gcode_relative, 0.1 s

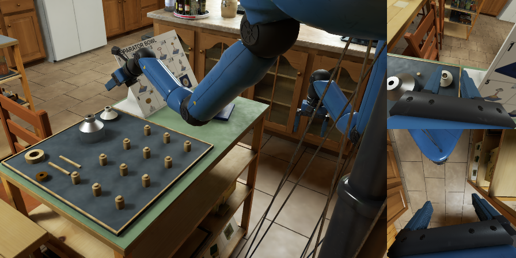R 360 -302 879, -2 1 -100, 75 66 -1, 94. L 767 377 1046, 67 38 -64, 49 -87 -1, 44. Base. Camera -429 647 1579, 75 -40 -53, -45 -89 2

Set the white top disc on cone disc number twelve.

T2 G91 G1 X5.0 Y8.1 Z-15.1 A0.1 B-0.4 C0.0 S44.3
